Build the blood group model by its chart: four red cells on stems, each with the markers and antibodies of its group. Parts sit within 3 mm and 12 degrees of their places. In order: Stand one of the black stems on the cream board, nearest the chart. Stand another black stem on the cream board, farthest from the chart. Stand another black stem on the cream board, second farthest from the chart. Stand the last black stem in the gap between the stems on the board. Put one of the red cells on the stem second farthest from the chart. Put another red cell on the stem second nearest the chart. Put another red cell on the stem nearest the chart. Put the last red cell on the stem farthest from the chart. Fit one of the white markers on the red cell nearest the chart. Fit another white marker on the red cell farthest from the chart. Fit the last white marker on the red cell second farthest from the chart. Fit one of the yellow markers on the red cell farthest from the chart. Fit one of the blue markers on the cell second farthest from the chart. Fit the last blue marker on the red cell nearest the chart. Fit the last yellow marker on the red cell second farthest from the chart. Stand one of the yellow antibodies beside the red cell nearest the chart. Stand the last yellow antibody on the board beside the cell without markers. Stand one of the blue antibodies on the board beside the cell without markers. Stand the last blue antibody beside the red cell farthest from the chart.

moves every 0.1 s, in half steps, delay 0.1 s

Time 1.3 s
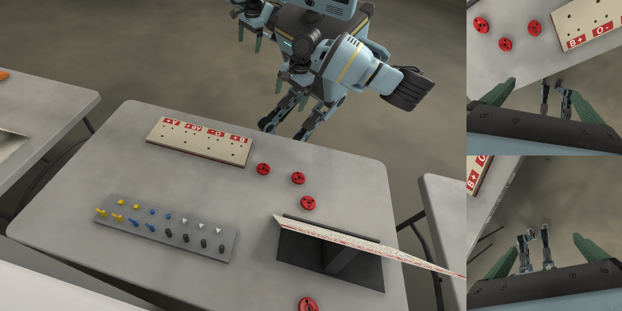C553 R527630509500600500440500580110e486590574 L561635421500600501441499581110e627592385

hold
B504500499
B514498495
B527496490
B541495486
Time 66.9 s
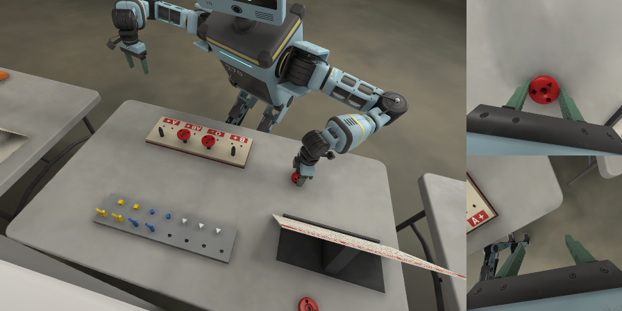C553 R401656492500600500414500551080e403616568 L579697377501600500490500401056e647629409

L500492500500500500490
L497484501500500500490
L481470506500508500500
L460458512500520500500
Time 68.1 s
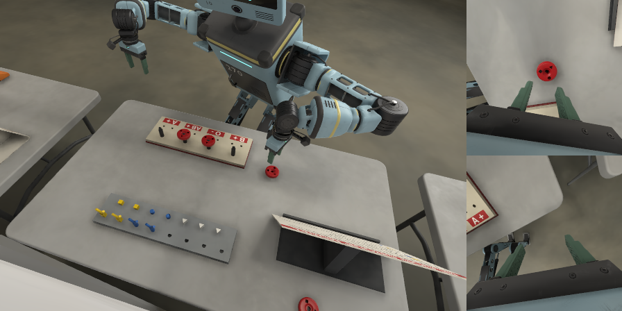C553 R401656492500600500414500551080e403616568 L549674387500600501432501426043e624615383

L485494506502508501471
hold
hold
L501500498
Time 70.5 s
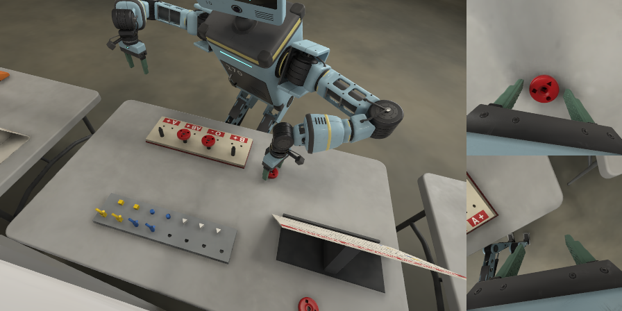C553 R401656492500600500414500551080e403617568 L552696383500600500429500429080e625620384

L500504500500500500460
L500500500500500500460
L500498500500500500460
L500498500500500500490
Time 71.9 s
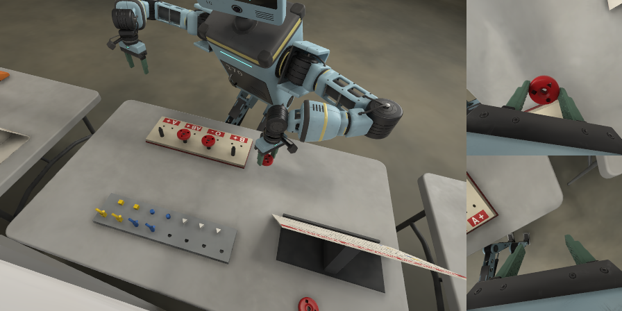C553 R401656492500600500414500551080e403617568 L542678388500600500415500448056e617614379

L404452546502544501500
L402478547502544501500
L412514542502538501500
L432540532502530501500e415502484
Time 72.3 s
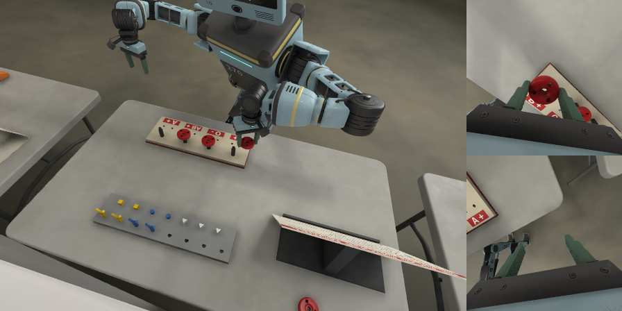C553 R401656492500600500414500551080e403617568 L522668398501600501402501480056e592604370

L462542519501516503500e448510493
L487532506e480512497
L500518500499500502500
L503508499
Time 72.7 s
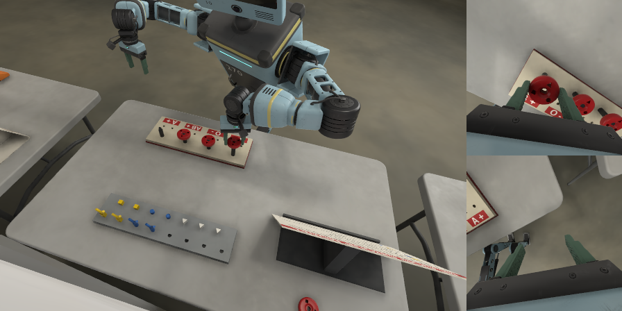C553 R401656492500600500414500551080e403616568 L512675403501600502400501493056e579605368

hold
hold
hold
L499502497
L497506495497500501500
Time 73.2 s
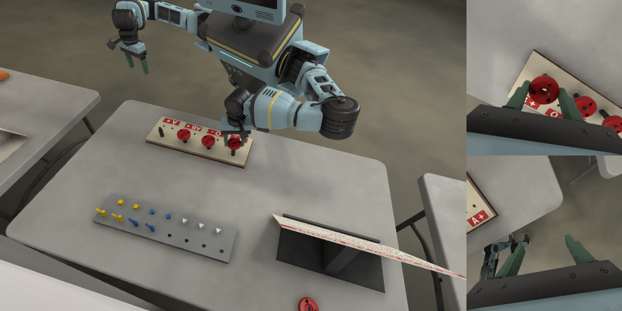C553 R401656492500600500414500551080e403616568 L513677402500600502400500494056e579606368

L497508497
L498510499
L500512500
L502512501
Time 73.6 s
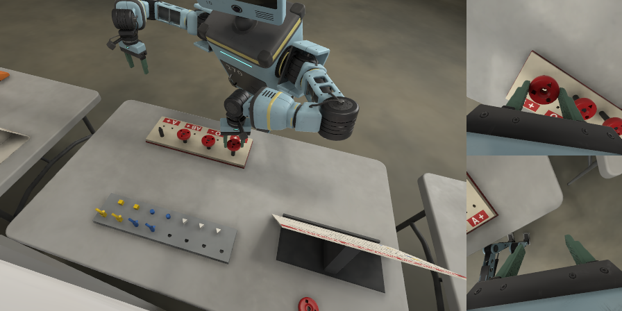C553 R401656492500600500414500551080e403616568 L512678402500600500400500494056e579607368

L500512500
L500510500
L500510500
L500510500
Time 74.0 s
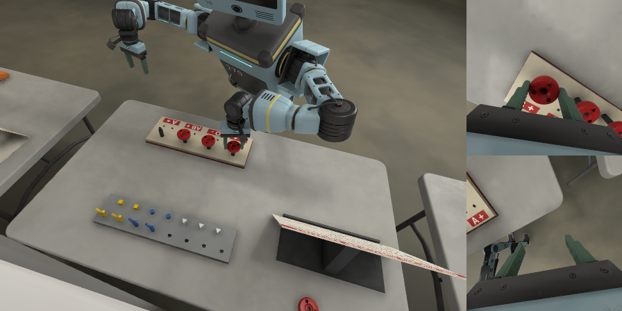C553 R401656492500600500414500551080e403616568 L512681402500600500400500493056e579608368

hold
hold
L500500500
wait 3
L500500500500500500514
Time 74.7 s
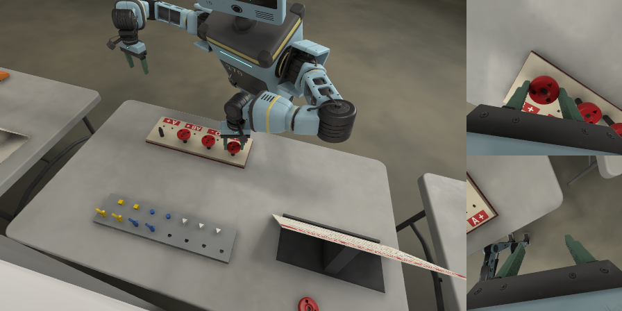C553 R401656492500600500414500551080e403616568 L512682402500600500400500493056e579609368

hold
hold
hold
R498500499 L500498500
R490502499503504499500 L500484500
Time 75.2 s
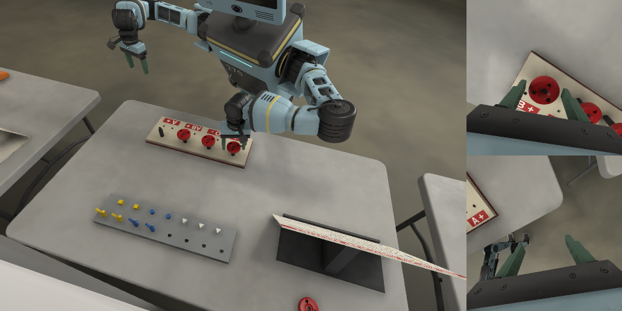C553 R401656492500600500414500551080e403616568 L512682402500600500400500493070e579608368

R482504498503512497500 L501470498499502502460
R477506499506524496500 L504462495500514500500
R475506498511536493500 L508460490501530498500
R474506496512544489500 L513460481501542498500
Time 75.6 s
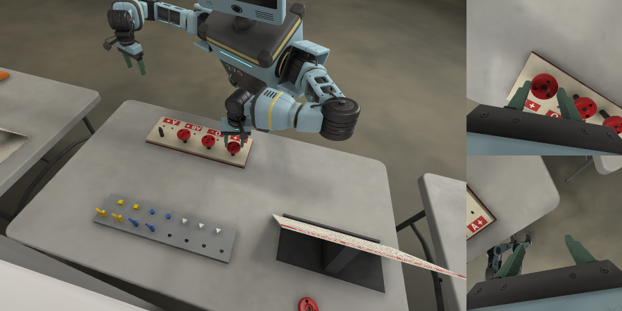C553 R398657491503600502419501559080e403617566 L513676401499600500400499498046e580606368

R472506495511550487500 L519462475500548500500
R472506497511552487500 L525464470500552500500e544490508
R472506495511552485500 L525468468501552498500e539488509
R473506493510552484500 L526470467501552498500
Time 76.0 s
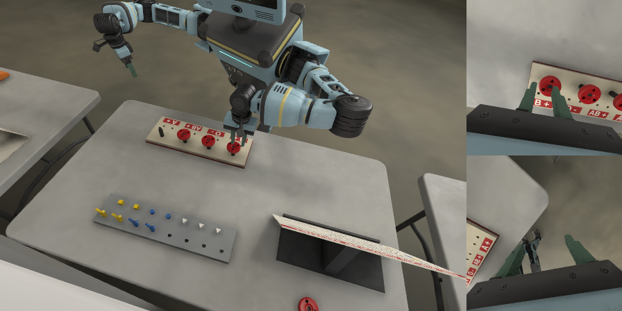C553 R391658490516598509450501586080e400617560 L517667395499600501407499537030e590603370

R473506493506550483500 L527474465501552498500
R473504493504552482500 L527476463498554499500
R472504490503552484500 L527478463498552499500
R472506490501550484500 L526482467501546498500
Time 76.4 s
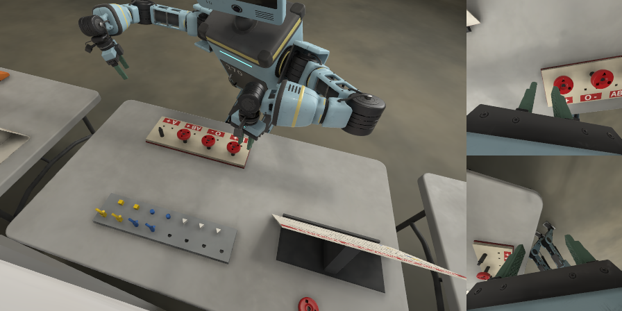C553 R385659489530595505482500598080e399618557 L522662389500600500426499567030e597604371

R472506490497552482500e498500499 L523486470501540498500
R470506488497552482500e501498503 L516490476500528500500
R470504488495552484500 L514492484498514499500
R469504485493552483500 L508494490498506499500
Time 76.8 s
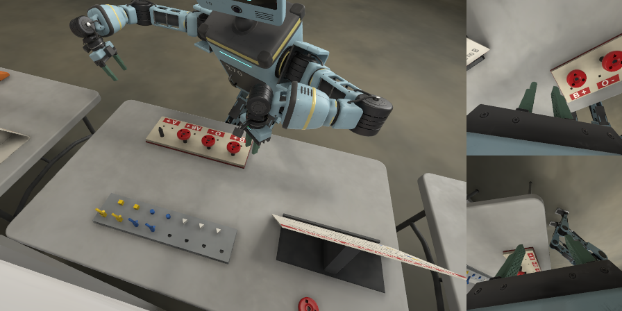C553 R379660486542590491522500598080e399618556 L527659382500600501448499586030e603606373

R467504487492552485500
R467504487491552484500
R467504487488552485500
R465504486487552487500
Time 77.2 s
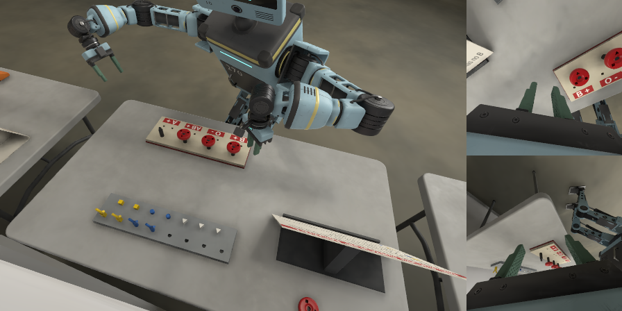C553 R372661483545583468558500582080e399620558 L528658381500600500451500587030e604606373

R463504485487552489500
R460504487484552490500
R460504487484552492500
R460504489484552492500
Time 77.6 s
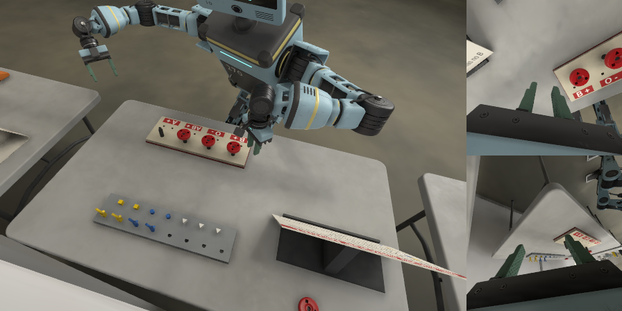C553 R364662480535575444585500553080e401621564 L528658381500600500450500587030e604606373

R460502489483550494500
R460502489484546497500
R463502490485542499500
R468502494489530501500
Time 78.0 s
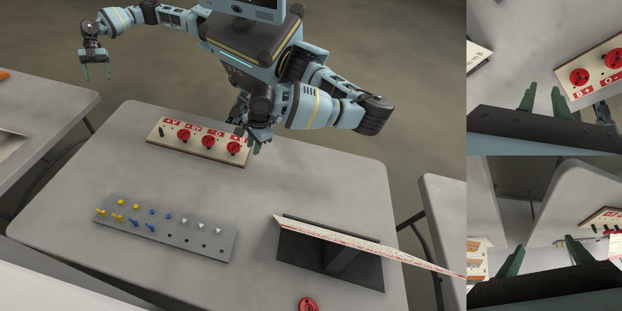C553 R355663477514566426598500518080e405622571 L528658381500600500450500587030e604606373

R474504496494516500500
R484504497
hold
R499500502500500500500
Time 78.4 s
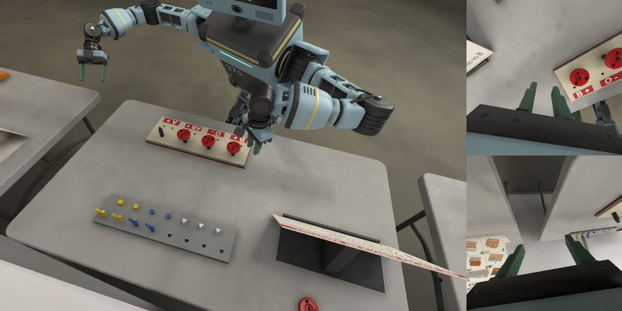C553 R349663476503561421600500503080e405623572 L528658381500600500450500587030e604606373

hold
R500500500
hold
B500501502
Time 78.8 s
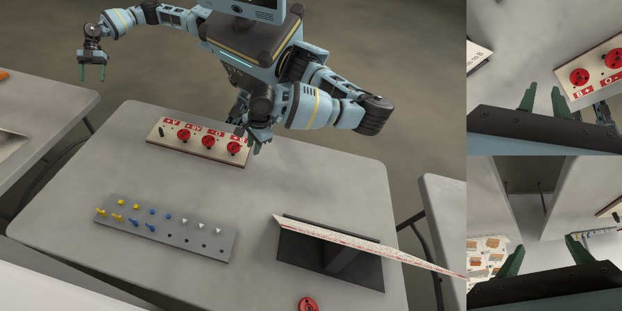C553 R349663476502561421600500503080e405623572 L528658381500600500450500587030e604606373

B501502508
B503505517
L501502498 B505508526
B506511534
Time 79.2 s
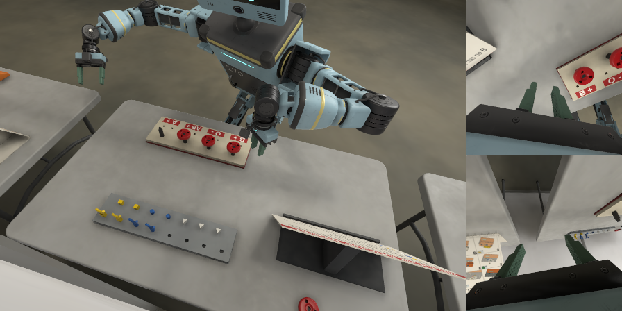C553 R351664468505561421600500507080e404623568 L533658379500600500447500585030e608606374

B507513542
B508515550
B509517557
B510519562
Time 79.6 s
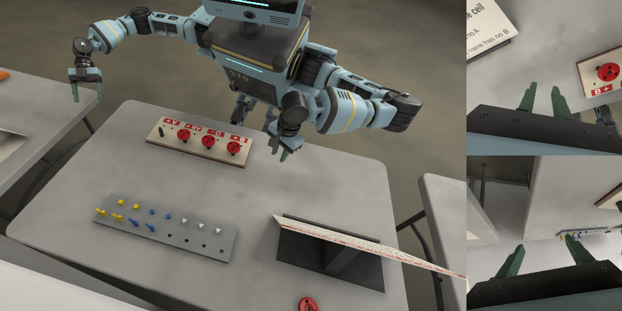C553 R361664437516561423598500520080e400623544 L553658373500600500436500577030e626606378

B510521568
B511523573
B512524576
B512524578
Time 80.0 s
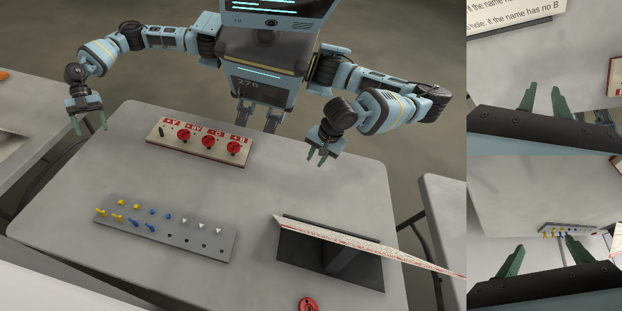C553 R384664391532561428591500540080e399623506 L586658369500600500421500562030e655606389

B512525580
B512525582
B512525581
B512525580
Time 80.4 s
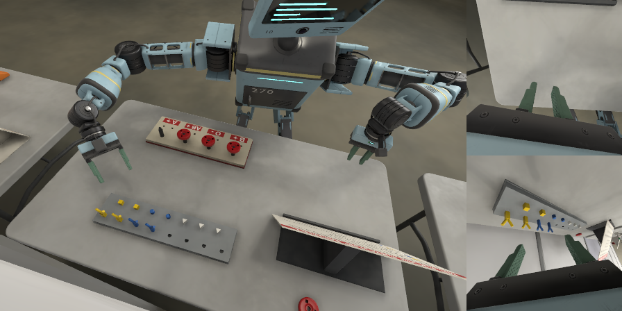C553 R422664345549562438579500562080e409623461 L623658374500600500409500541030e685606410

B512524578
B511523575
B510522570
B510520565
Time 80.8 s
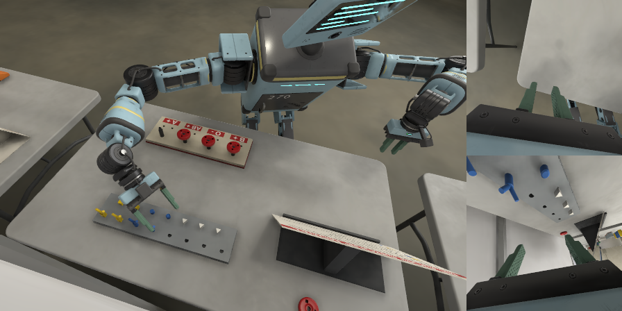C553 R468664312562562451562500578080e428623421 L656658387500600500402500519030e709606436

B509518559
B509516553
B508514546
B506511538
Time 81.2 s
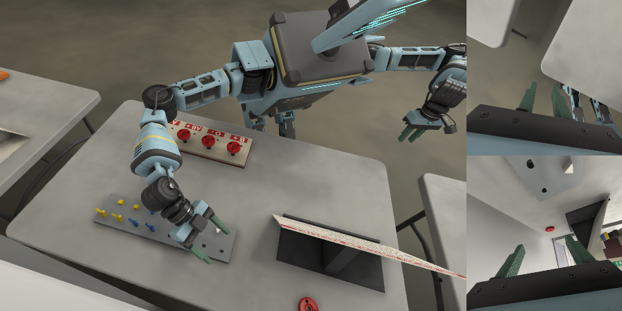C553 R506663295569562462548500588080e450623394 L679658401500600500400500501030e723606460

B504509530
B503506521
B502504512
hold
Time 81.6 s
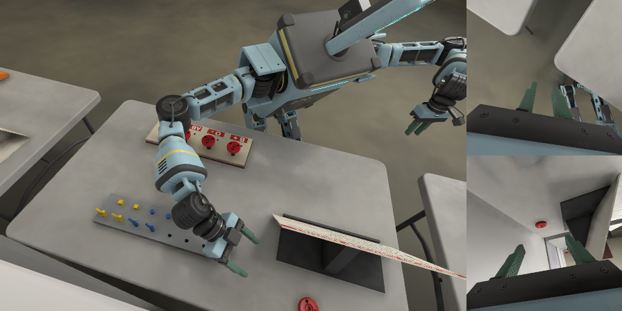C553 R525663290572562468540500591080e462623382 L689658409500600500400500493030e728606474

hold
hold
hold
hold
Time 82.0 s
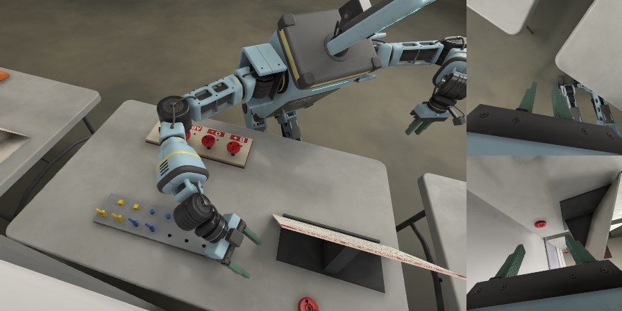C553 R526663289572561468540500592080e464623381 L689658410500600500400500493030e728606475

R510506495
R523514487
R543528472499502497500
R562540460497502495500
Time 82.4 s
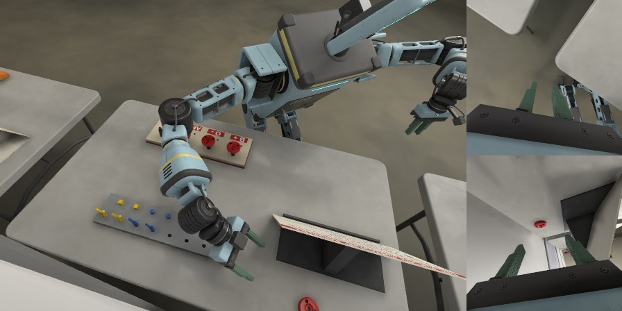C553 R529666287572561468540500591080e465623379 L689658410500600500400500493030e728606475

R579550453497502495500
R587554447496502494500
R592556446496504492500
R590558446496504492500
